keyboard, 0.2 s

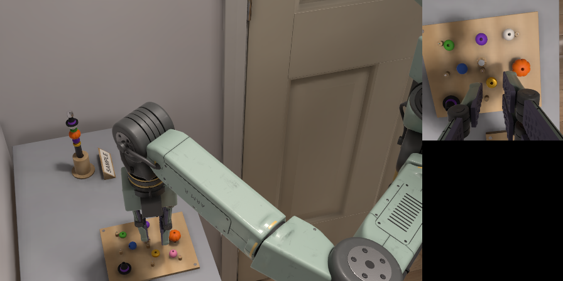R -102 845 691, -1 100 7, 99 0 15, 22. Base. Camera 914, 0 68 74, 100 0 0

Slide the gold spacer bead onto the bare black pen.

> f9 s3 k3 e6
